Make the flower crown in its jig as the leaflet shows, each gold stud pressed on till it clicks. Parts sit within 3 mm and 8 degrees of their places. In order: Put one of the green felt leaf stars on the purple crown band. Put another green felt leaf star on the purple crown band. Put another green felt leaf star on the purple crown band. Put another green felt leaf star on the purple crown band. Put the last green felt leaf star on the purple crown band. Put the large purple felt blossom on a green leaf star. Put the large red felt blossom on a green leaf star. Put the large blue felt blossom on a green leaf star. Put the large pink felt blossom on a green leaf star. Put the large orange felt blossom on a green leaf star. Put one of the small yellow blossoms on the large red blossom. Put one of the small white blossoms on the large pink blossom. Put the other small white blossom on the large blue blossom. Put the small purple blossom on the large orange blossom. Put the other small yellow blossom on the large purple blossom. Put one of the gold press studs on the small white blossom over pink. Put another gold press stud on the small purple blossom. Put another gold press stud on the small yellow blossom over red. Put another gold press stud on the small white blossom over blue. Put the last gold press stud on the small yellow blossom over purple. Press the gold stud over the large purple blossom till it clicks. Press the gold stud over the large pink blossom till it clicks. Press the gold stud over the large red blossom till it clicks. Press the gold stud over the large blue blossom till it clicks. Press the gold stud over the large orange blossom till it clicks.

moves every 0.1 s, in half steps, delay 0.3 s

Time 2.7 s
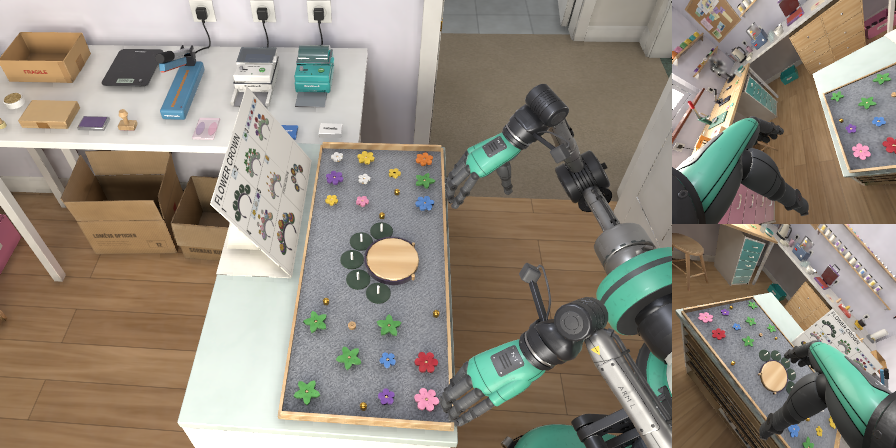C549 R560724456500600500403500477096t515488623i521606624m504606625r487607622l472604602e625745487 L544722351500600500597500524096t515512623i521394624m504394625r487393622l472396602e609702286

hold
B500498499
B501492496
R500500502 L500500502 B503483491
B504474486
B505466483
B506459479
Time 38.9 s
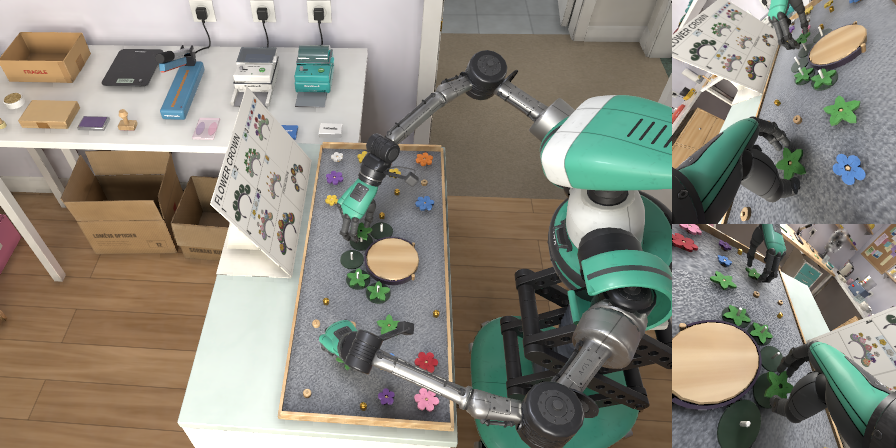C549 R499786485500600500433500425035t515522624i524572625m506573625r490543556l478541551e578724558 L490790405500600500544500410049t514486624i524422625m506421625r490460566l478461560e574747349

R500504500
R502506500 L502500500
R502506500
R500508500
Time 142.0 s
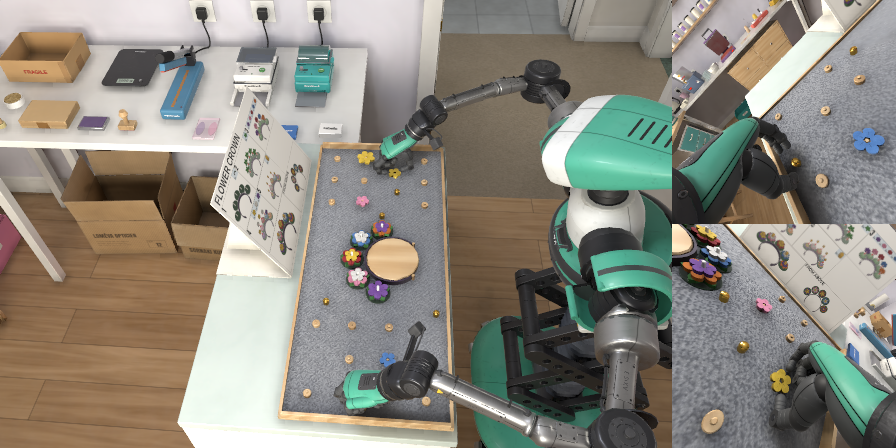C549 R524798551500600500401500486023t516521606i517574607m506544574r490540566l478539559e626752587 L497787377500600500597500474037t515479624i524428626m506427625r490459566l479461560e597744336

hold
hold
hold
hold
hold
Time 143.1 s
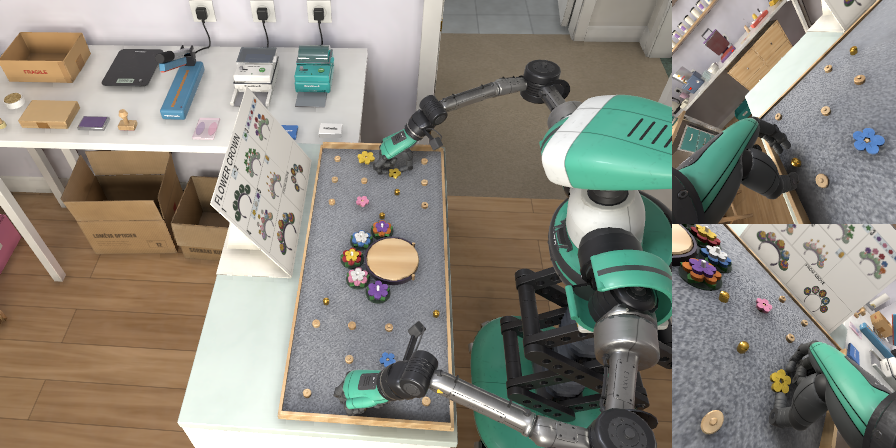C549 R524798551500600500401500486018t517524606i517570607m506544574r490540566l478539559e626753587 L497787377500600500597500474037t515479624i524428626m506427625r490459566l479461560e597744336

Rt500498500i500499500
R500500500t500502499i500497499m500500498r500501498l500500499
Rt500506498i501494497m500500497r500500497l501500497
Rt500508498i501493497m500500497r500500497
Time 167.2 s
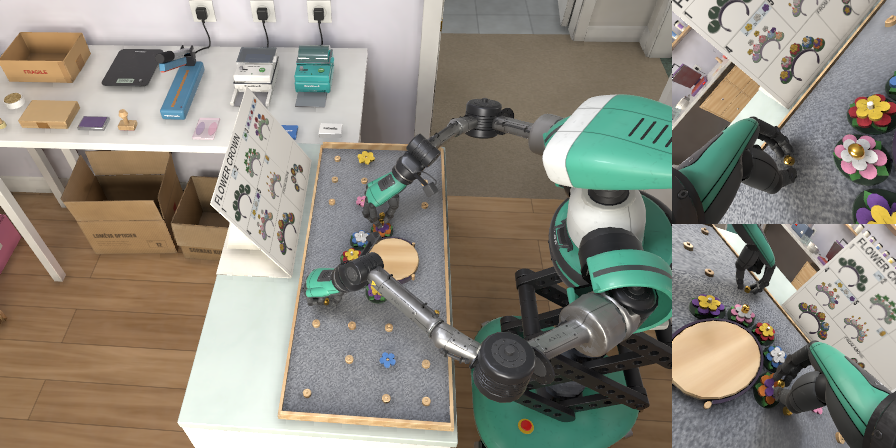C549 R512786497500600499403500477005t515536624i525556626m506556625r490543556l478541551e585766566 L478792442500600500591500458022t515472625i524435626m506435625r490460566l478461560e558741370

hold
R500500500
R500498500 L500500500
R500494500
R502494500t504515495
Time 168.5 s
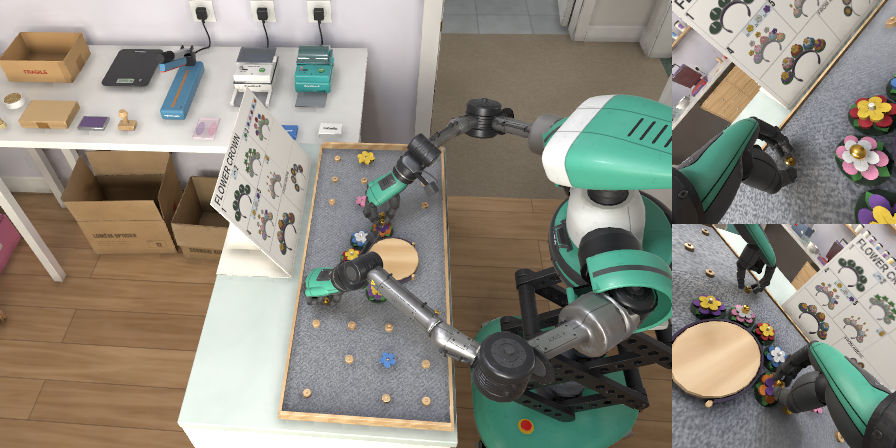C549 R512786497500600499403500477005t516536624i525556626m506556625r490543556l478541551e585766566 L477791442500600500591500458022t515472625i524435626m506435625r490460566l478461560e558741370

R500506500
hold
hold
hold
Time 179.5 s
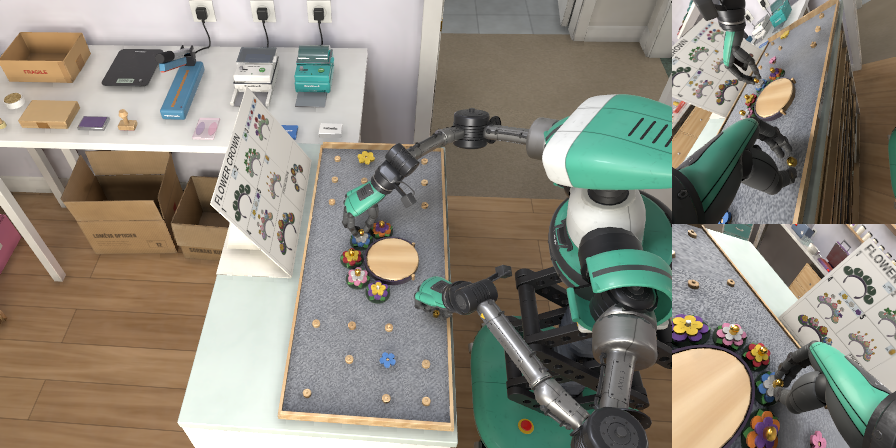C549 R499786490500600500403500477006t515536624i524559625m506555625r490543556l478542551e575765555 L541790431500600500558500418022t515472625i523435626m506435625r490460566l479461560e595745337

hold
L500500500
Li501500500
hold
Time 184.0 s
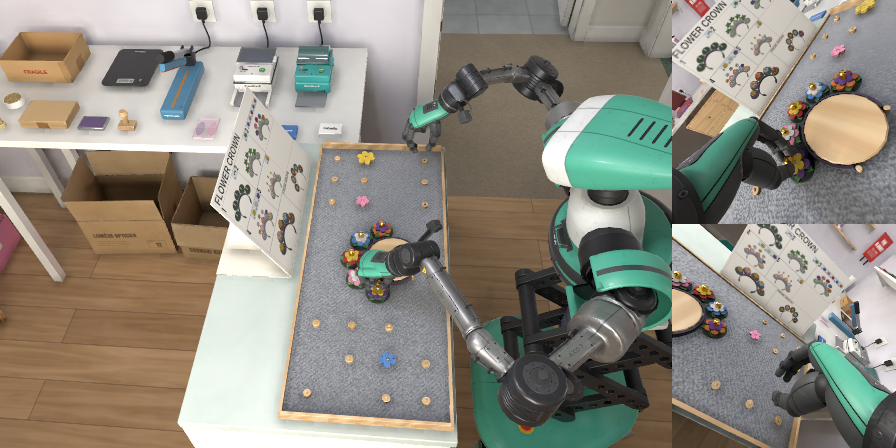C549 R540762538500600500401500511019t515530625i524564626m507564625r490540566l479539559e622749587 L508784447500600500582500443007t515465624i524443626m506443625r490457556l478458551e567738357

L500506500
L500506500
L500506500
L502506500
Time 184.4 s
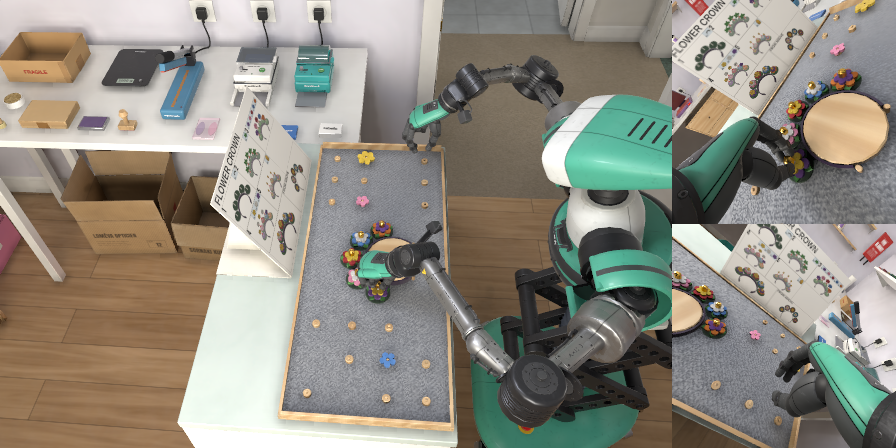C549 R540762538500600500401500511019t515530625i524564626m507564625r490540566l479539559e622749587 L508785447500600500582500443007t515465624i524443626m506443625r490457556l478458551e567738357

hold
L500500500
hold
hold
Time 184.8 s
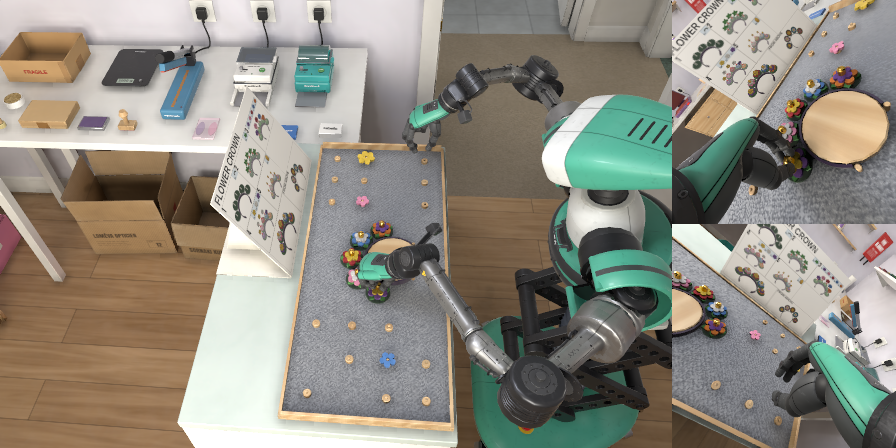C549 R540762538500600500401500511019t515530625i524564626m507564625r490540566l479539559e622749587 L508787447500600500582500443007t515465624i524443626m506443625r490457556l478458551e567739357

Rt500496500i500504500m500504500 Lt501494499i499504499m500502499
Rt500490500i500510500m500510500 Lt500499500i500501500m500501500
Rt500485500i500514500m500514500 Lt500501500i500499500m500499500
Rt500483500i500517500m500516500 Lt500501500i500498500m500498500
Rt500482500i500517500m500517500 Lt500502500i500498500m500497500
Rt501482500i500517500m500517500 Lt500502500i500497500m500497500
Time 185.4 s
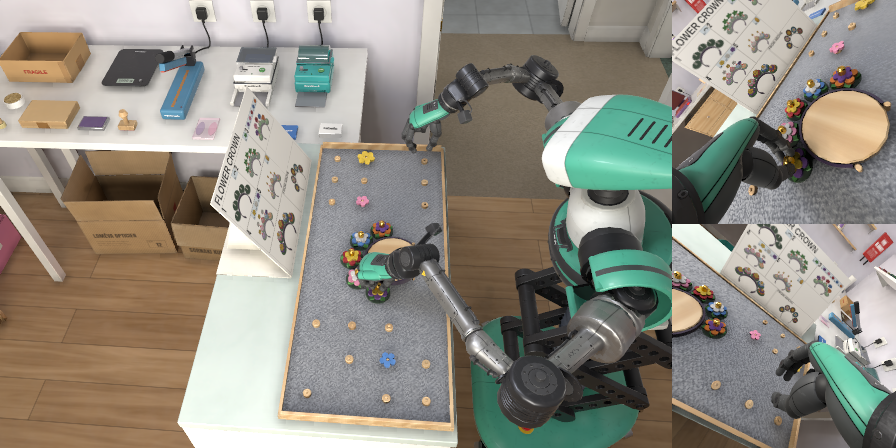C549 R540762537500600500401500511027t515526625i524568626m507568625r490540566l479539559e622749587 L508787447500600500582500443008t515465625i525443626m506443625r490457556l478458551e567739357

Rt501482500i500517500m500518500 Lt500504500i499495500m500496500r500501502l500501501
Rt500484498i499513499m500517499 Lt500503499i499496499r500502506l501502505
Ri500509498 Lr500501505l500501504
Rm500505500 Lr500501503l501502504
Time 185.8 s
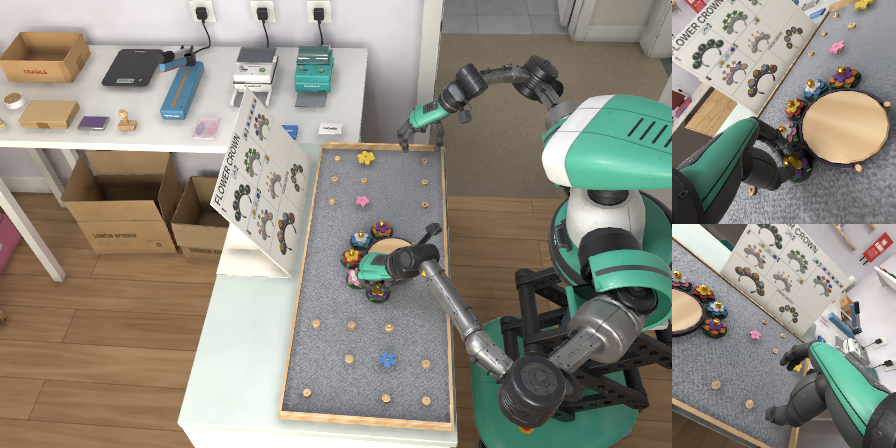C549 R540762538500600500401500511071t515504625i524590626m507590626r490540566l479539559e622749587 L508787447500600500582500443013t515468625i525440626m506440625r490457556l478458551e567739357

Lr500500502l501502503
Lr500500502l501501503
Ri500504499 L500494500r500500502
L500484500r500500502
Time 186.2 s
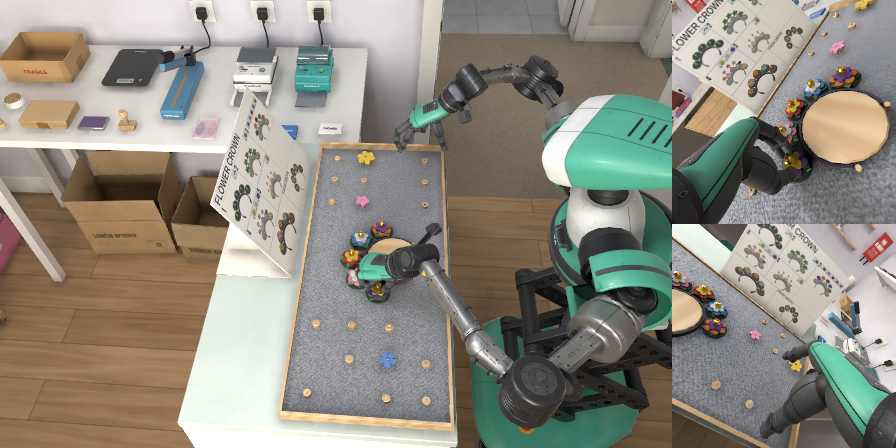C549 R540762537500600500401500511096t515488623i524602626m507606625r490540566l479539559e622749587 L508787447500600500582500443019t515470624i524436625m506437625r490459561l478460555e567739357

L500474500r500500502l500500501
L500470500r500500502l500500501e500482504
L500472498
L498482498r500501501
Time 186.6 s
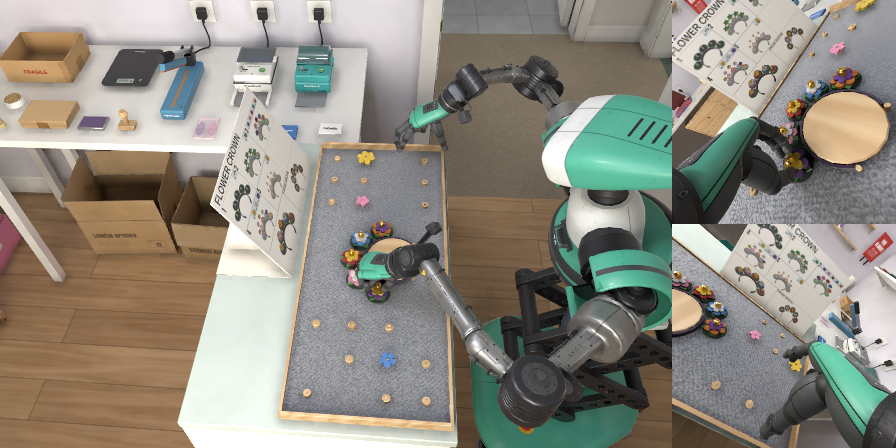C549 R540762537500600500401500511096t515488623i524605625m507606626r490540566l479539559e622749587 L508785447500600500582500443019t515470624i524436625m506437625r490459564l479461558e567739357

L498492496
hold
hold
hold
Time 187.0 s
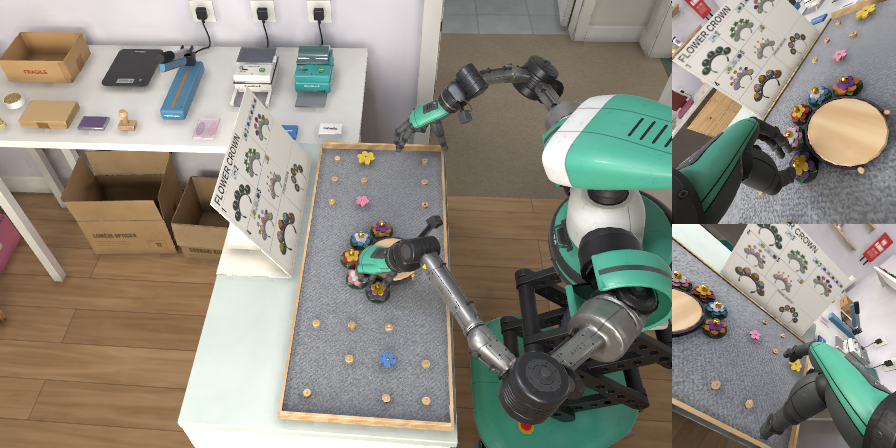C549 R540762538500600500401500511096t515488623i524606624m507606626r490540566l479539559e622749587 L508780447500600500582500443019t515470624i524436625m506437625r490459566l479461559e567736357

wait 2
Lt503498501i500497501m500499500
Lt524488499i502481502m500488504r500500502l500500501
Lt544470487i503450494m500462505r498493531l500501511
Lt546454470i502437481m499434493r494454554l493481539
Lt524446458i501448474m498429475r490409536l483439539
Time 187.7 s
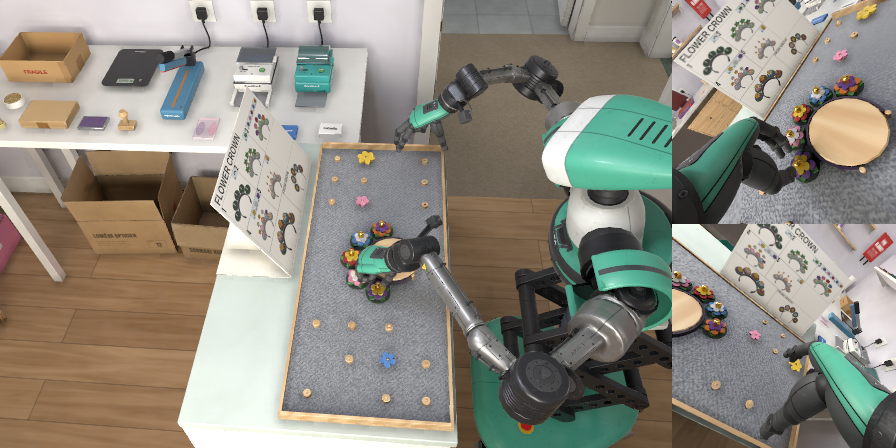C549 R540762537500600500401500511096t515488623i524606624m507606626r490540566l479539559e622749587 L508780447500600500582500443020t517469624i524434626m506436625r490460566l479461559e567736357

Lt495452462i500470478r491408501l478420512
Lt488472477m499479484r499447483l487441490
Lt491490492i499501501m499499499r502484489l498483491
Lt498504503i494519516m499518512r502500500l501498498
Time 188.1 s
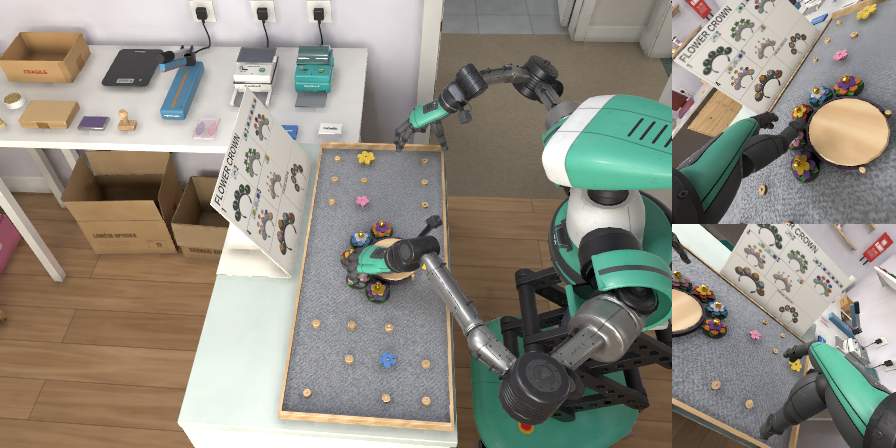C549 R540762538500600500401500511096t515488623i524606624m507606626r490540566l479539559e622749587 L508780447500600500582500443038t569416589i527366606m505360615r481393621l467423605e567736357

Lt497519511i491550528m499565519r503540516l502517509
Lt487534513i492578521m501595488r506585500l510552507
Lt474544505i497570508m502579454r507587464l517572480
Lt471539495i500542498m504538452r506551451l513553461
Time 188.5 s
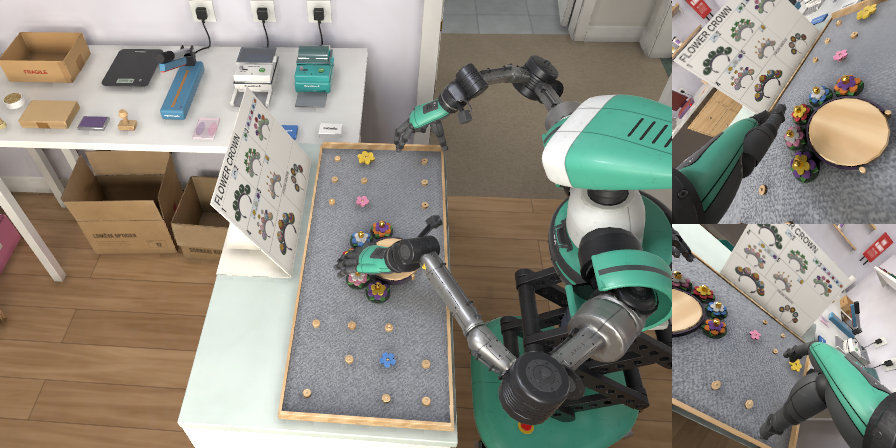C549 R540762537500600500401500511096t515488623i524606624m507606626r490540566l479539559e622749587 L508780447500600500582500443017t557400577i523371611m504364616r482365607l460387593e567736357

Lt479526494r502514466l510521465
Lt489511497r501502489
Lt496502497i500503499r500501494l501500494
L500502500t499501498m500500499r500500495l500499496
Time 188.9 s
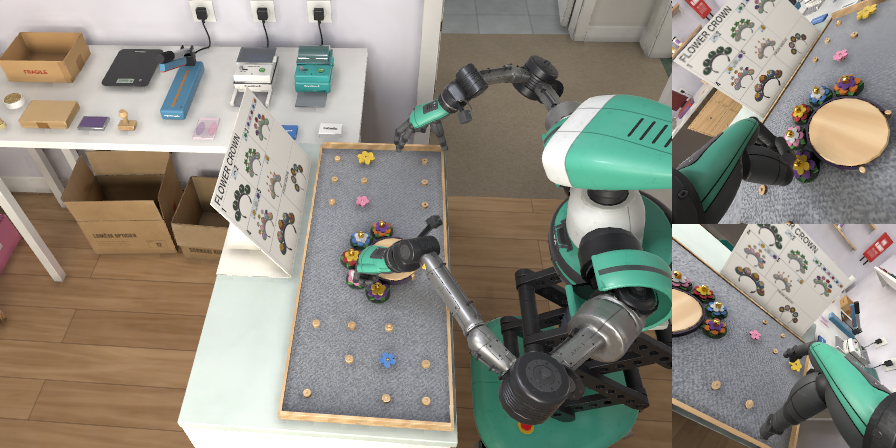C549 R540762537500600500401500511096t515488623i524606624m507606626r490540566l479539559e622749587 L508780447500600500582500443000t530448585i517449626m506456578r490459576l476461571e567736357

L500508502t499501498
L500512502
L500514500t499500499
L502512500t499500499
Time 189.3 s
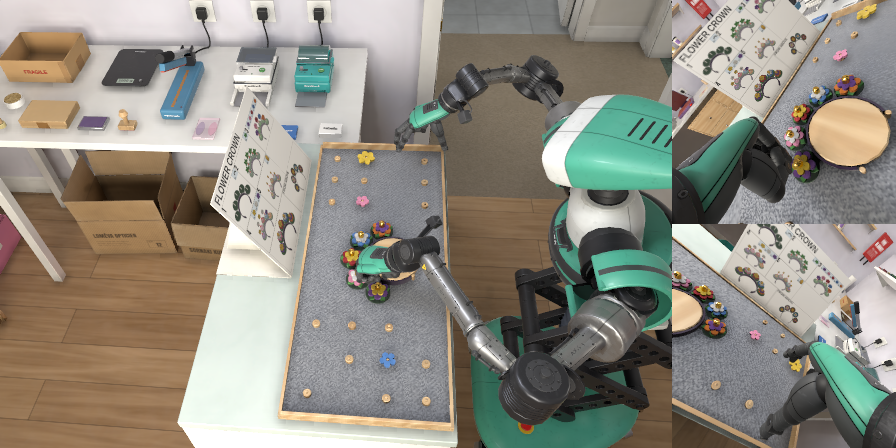C549 R540762538500600500401500511096t515488623i524606624m507606626r490540566l479539559e622749587 L508780447500600500582500443000t523456582i517452625m506456574r490460567l477461561e567736357

L502514500
L500516500
L500522500
L502532498
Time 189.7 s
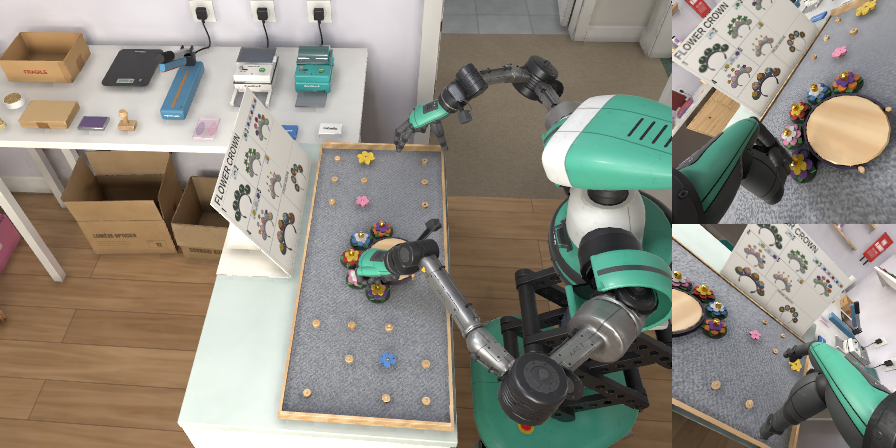C549 R540762537500600500401500511096t515488623i524606624m507606626r490540566l479539559e622749587 L508783447500600500582500443000t521456581i517453624m506456574r490460566l478461560e567737357

L504542498500500498500i500498501
L504548496
Li500497501
hold
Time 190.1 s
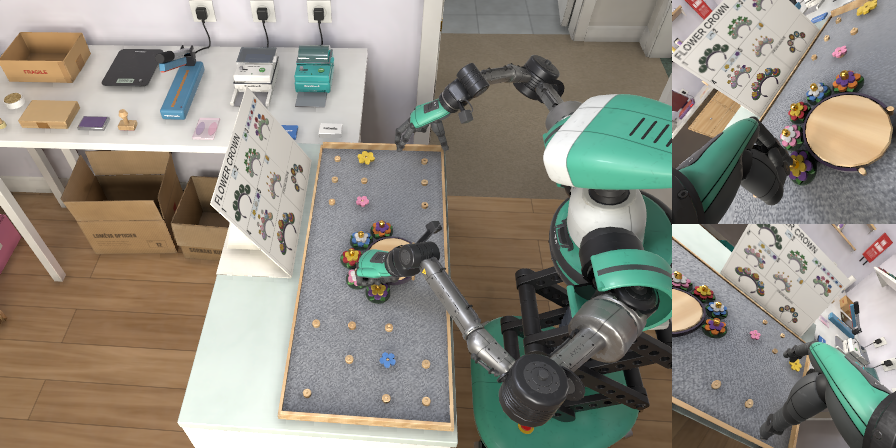C549 R541761538500600500401500511096t515488623i524606624m507606626r490540566l479539559e622749587 L507784448498600501582502443000t521456580i518454624m506456574r490460566l478461560e567738357

Li499497501
Li499498501
L506530492
L506508492i499498501
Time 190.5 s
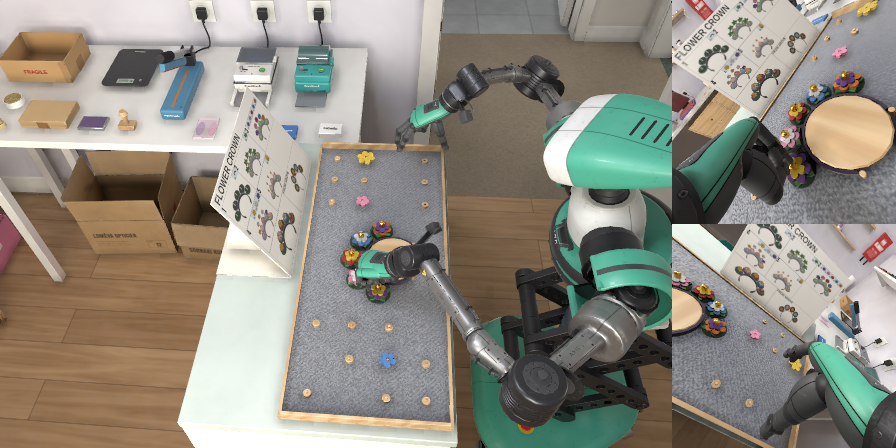C549 R541762538500600500401500512096t515488623i524606624m507606626r490540566l479539559e622749587 L507785448497600502582503443000t521456580i517453624m506456574r490460566l478461560e567739357

L504492492
L502486494
L502486498
L502492500i500499500
L500500500i500499500
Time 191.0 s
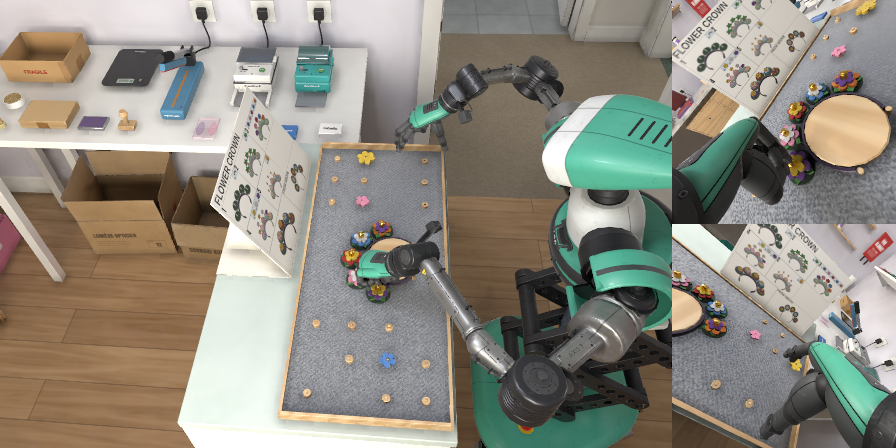C549 R540762538500600500401500511096t515488623i524606624m507606626r490540566l479539559e622749587 L508784447500600500582501443000t521456580i517451625m506456574r490460566l478461560e567738357

R500500500 L500510500e500492502
L500516500i500498501e502498498
L500518500i500498501
L502522500
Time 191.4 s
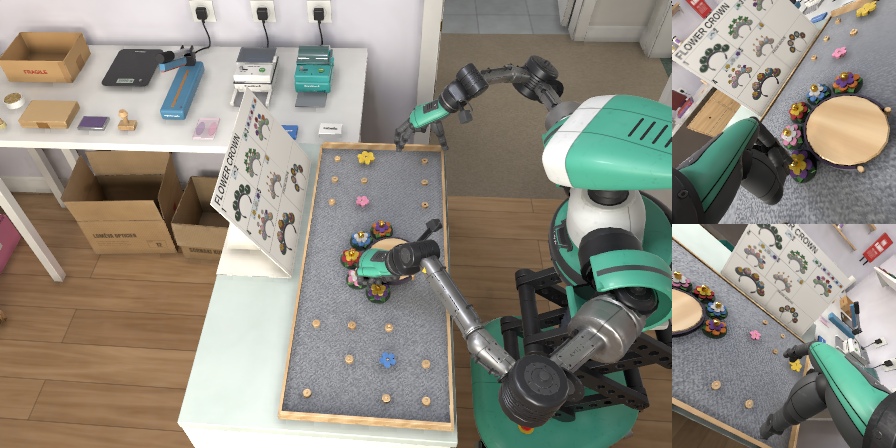C549 R540761537500600500401500511096t515488623i524606624m507606626r490540566l479539559e622749587 L508783447500600500582500443000t521456580i518454624m506456574r490460566l478461560e567738357

L502532498
L502540496i499498500
L504550496
L506554494i499497501
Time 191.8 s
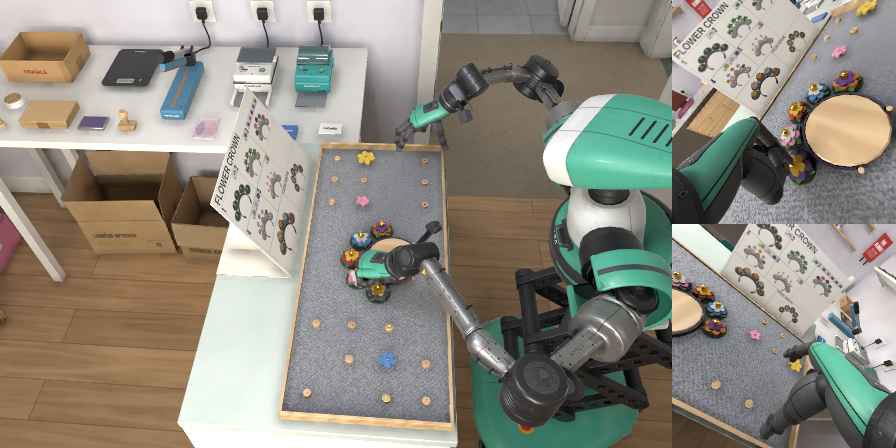C549 R540761538500600500401500511096t515488623i524606624m507606626r490540566l479539559e622749587 L507784447499600501582502443000t521456580i518453624m506456574r490460566l478461560e567738357

L508556494i499494502
hold
Li499494502
Li498493503
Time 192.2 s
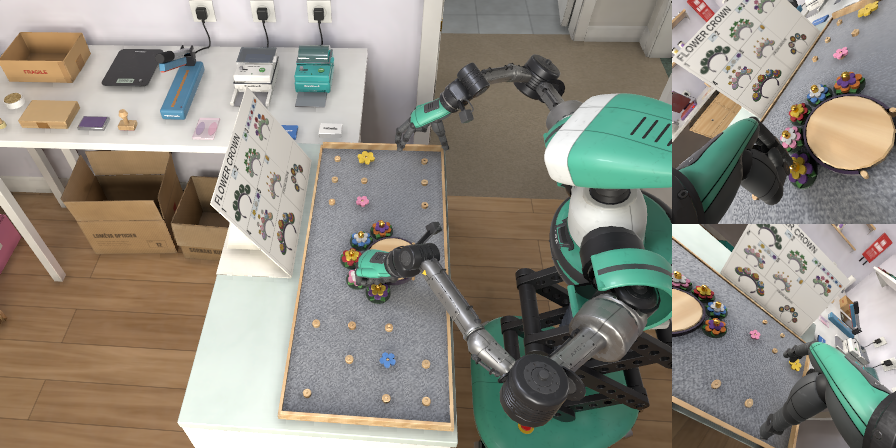C549 R541761538500600500401500511096t515488623i524606624m507606626r490540566l479539559e622749587 L507785448497600502582504443000t521456580i518456623m506456574r490460566l478461560e567738357

L510542491i498491503
L510516491i498492503
L506498492
L502490496i499494502
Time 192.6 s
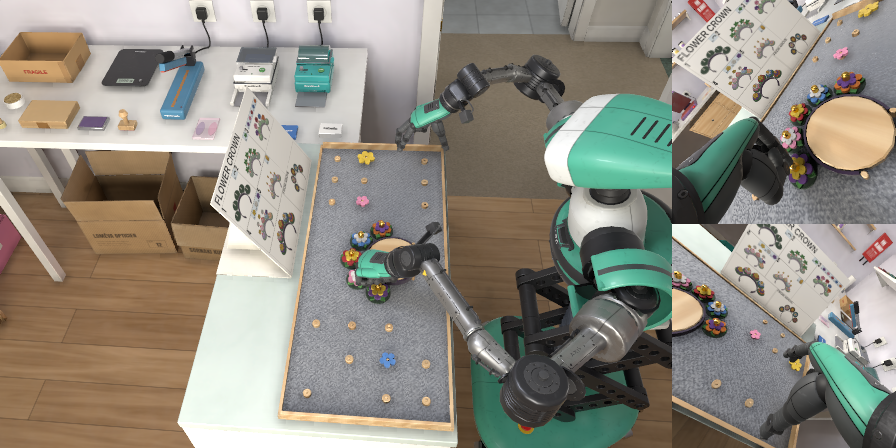C549 R541762538500600500401500511096t515488623i524606624m507606626r490540566l479539559e622749587 L507785448496600502582504443000t521456580i518456623m506456574r490460566l478461560e567739357

L500488498i499498500
Li500502499
L502500500i501504499
L500510500
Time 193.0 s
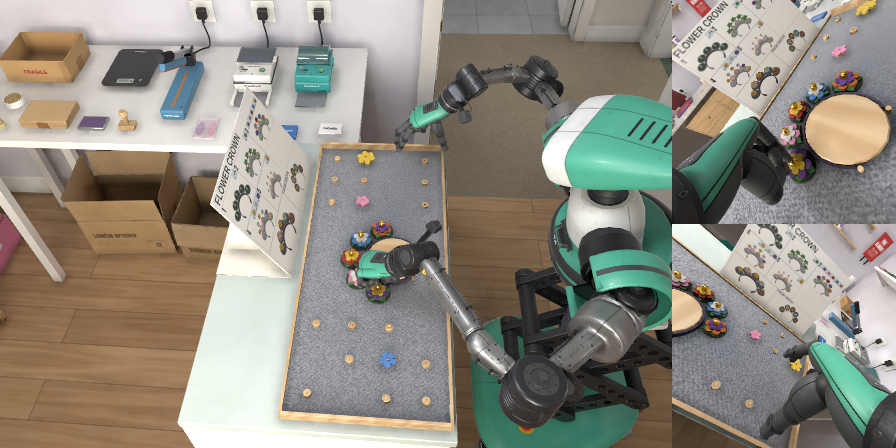C549 R540762537500600500401500511096t515488623i524606624m507606626r490540566l479539559e622749587 L508784447500600500582500443000t521456580i516448626m506456574r490460566l478461560e567738357

L500518500i501503499
L500526500i500502499e498502502
L502534500e498504502
L504548498i499498501
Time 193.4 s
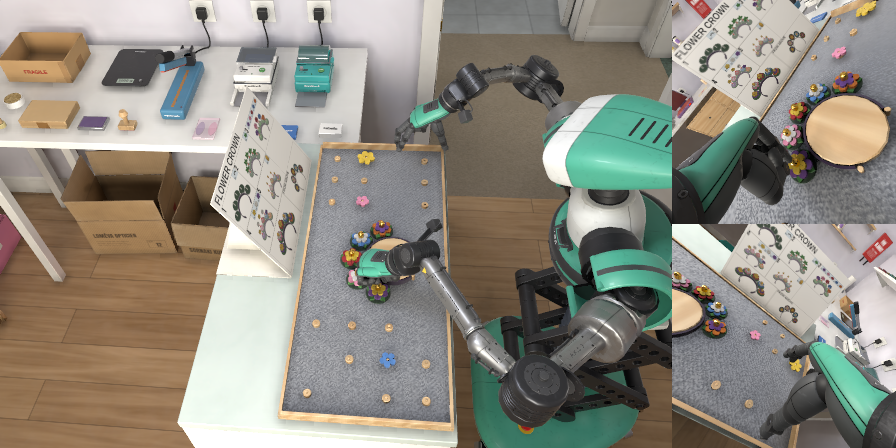C549 R540761537500600500401500511096t515488623i524606624m507606626r490540566l479539559e622749587 L508783447500600500582500443000t521456580i517450625m506456574r490460566l478461560e567738357

L506554496
L506554494i499497501
hold
L508554494
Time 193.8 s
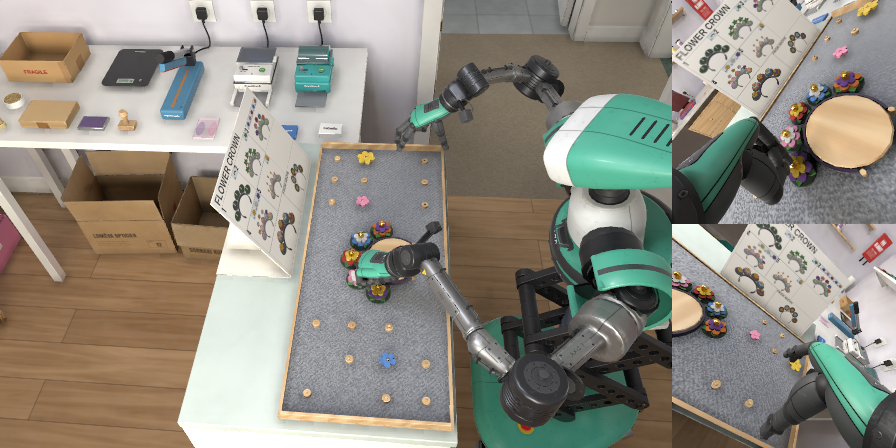C549 R541761538499600500401499511096t515488623i524606624m507606626r490540566l479539559e622749587 L507784448497600502582503443000t521456580i518455623m506456574r490460566l478461560e567738357

Li499494502
L510542493
L510516493i499493503
L508498494i499494502
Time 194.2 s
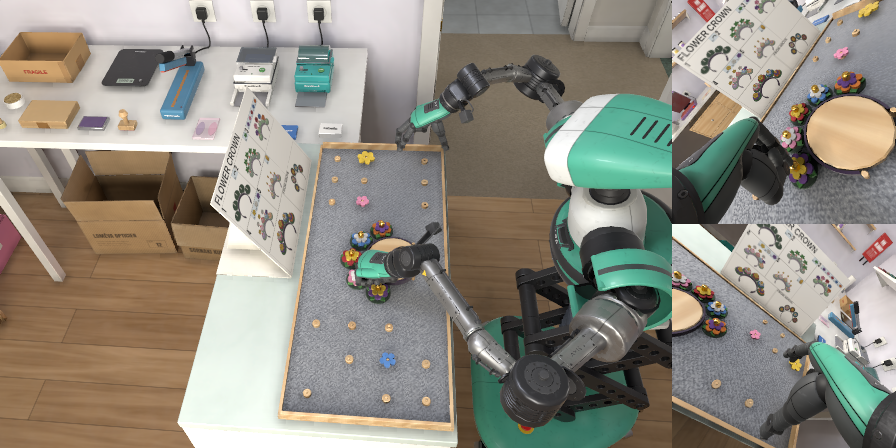C549 R541762538500600500401500511096t515488623i524606624m507606626r490540566l479539559e622749587 L506785448497600502582504443000t521456580i518457623m506456574r490460566l478461560e567738357

L504490496i499495501
L502488498
Li500501500
L500500500i500500501
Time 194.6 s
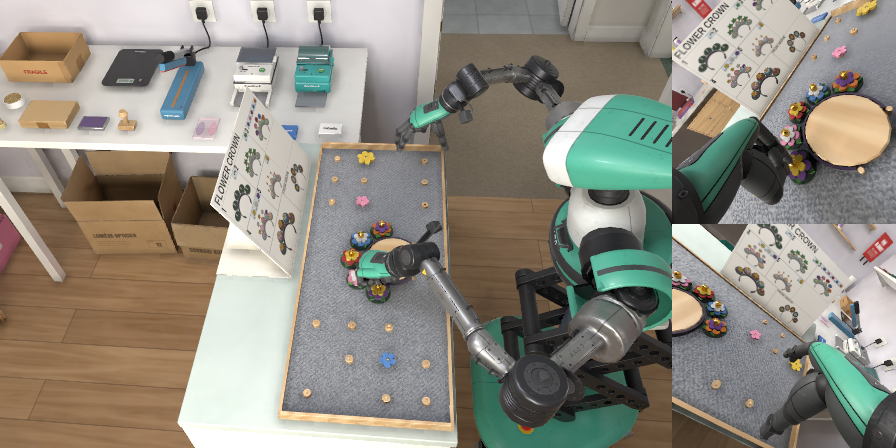C549 R540762538500600500401500511096t515488623i524606624m507606626r490540566l479539559e622749587 L508784447499600501582501443000t521456580i517451625m506456574r490460566l478461560e567738357

L500510500i500502500
L500516500i501503499
L500520500
L500524500i500502499
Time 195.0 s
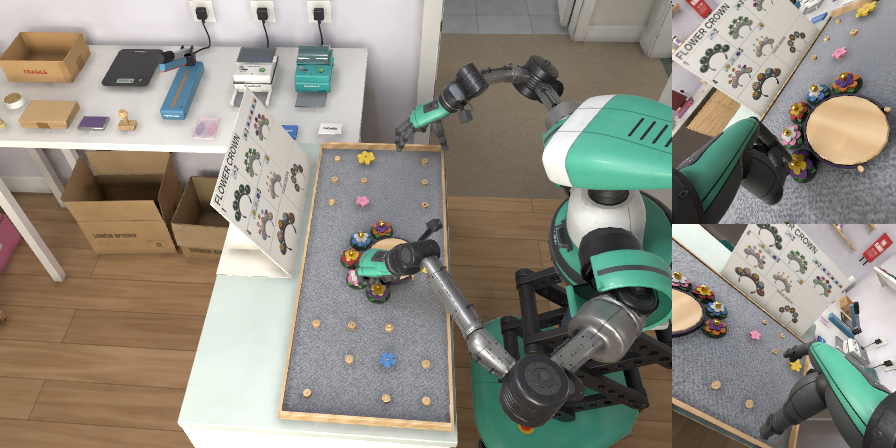C549 R540761537500600500401500511096t515488623i524606624m507606626r490540566l479539559e622749587 L508783447500600500582500443000t521456580i517449626m506456574r490460566l478461560e568738357

L502532500i500502499
L504542498e500506498
L506550496
L508548494
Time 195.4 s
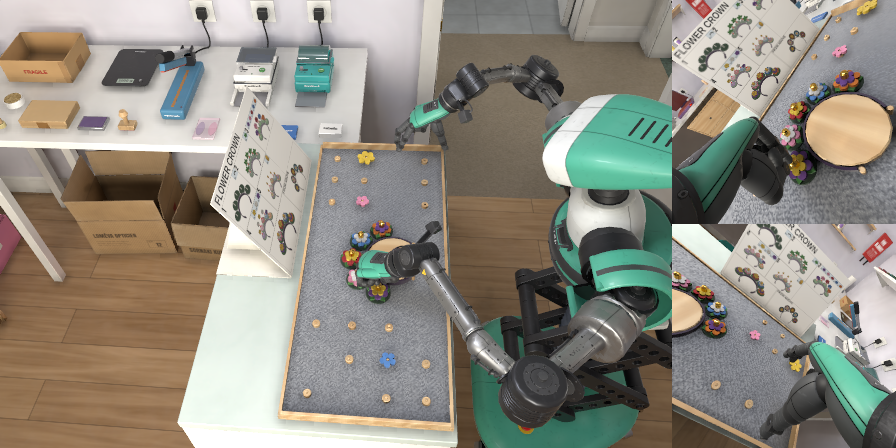C549 R540761538500600500401500511096t515488623i524606624m507606626r490540566l479539559e622749587 L507784447499600501582502443000t521456580i517452624m506456574r490460566l478461560e567738357

L510548493
hold
hold
L504514498
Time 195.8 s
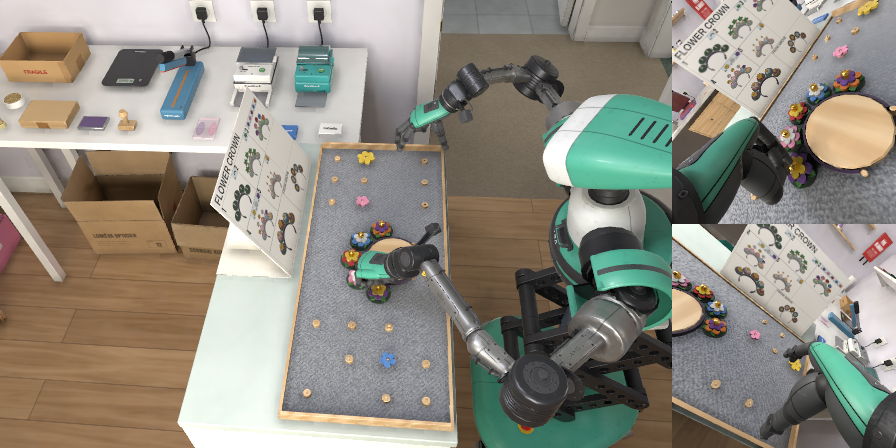C549 R541761538500600500401500512096t515488623i524606624m507606626r490540566l479539559e622749587 L506786448497600502582504443000t521456580i518454623m506456574r490460566l478461560e567738357

L498484502
L490472509i500499501
L487468513i500501500
L479482521i500501500
L469494528i500499500
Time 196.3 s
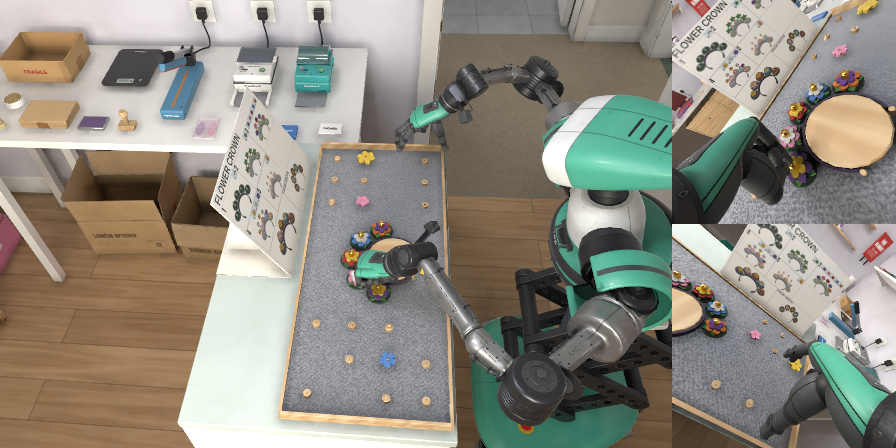C549 R540762537500600500401500511096t515488623i524606624m507606626r490540566l479539559e621749587 L507784448500600500582500443000t521456580i517453624m506456574r490460566l478461560e567738358

L464502532
L464502532i500499500e476494539
L475504523e484494529
L487506511i500498501
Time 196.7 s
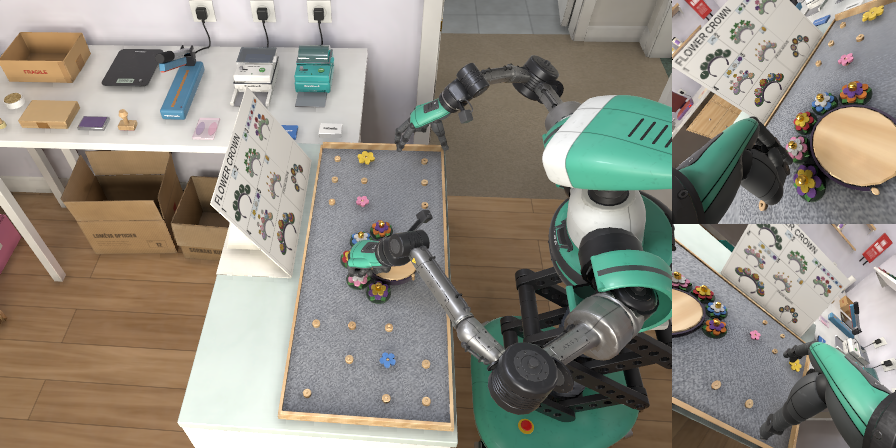C549 R540761537500600500401500511096t515488623i524606624m507606626r490540566l479539559e621749587 L502780452500600500582500443000t521456580i517453624m506456574r490460566l478461560e563736363

L496510502i500498501
L500512500
L500514500i499499500
L500516500
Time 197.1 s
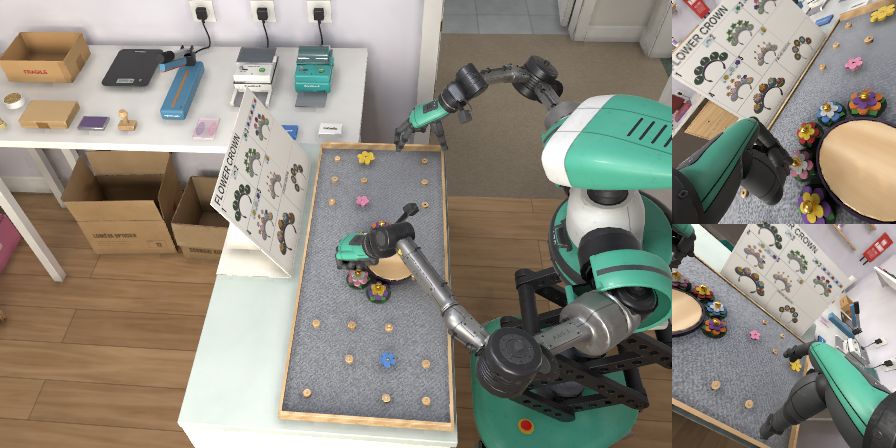C549 R540762538500600500401500511096t515488623i524606624m507606626r490540566l479539559e621749587 L496781457500600500582500443000t521456580i518454624m506456574r490460566l478461560e559736369

L500518500
L502522500
L502532498i500498501
L502542498i499495502
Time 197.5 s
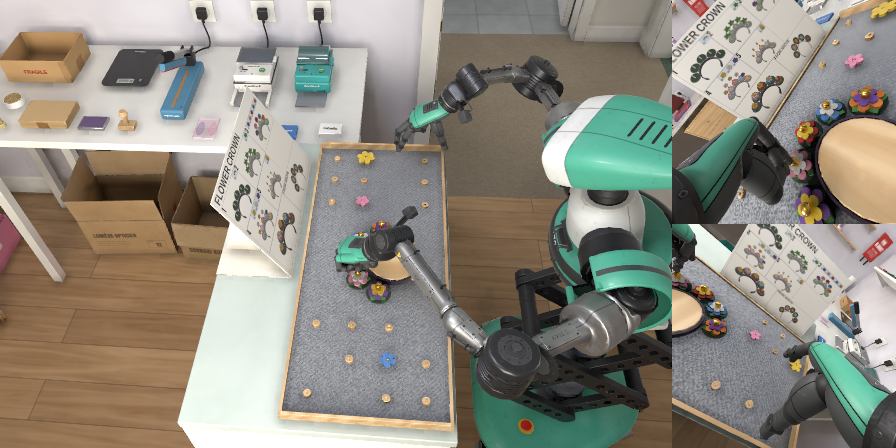C549 R540761537500600500401500511096t515488623i524606624m507606626r490540566l479539559e622749587 L496784457500600500582500443000t521456580i518454624m506456574r490460566l478461560e559737369

L502552498
L504558496i499496501
L506560496
Li499495502
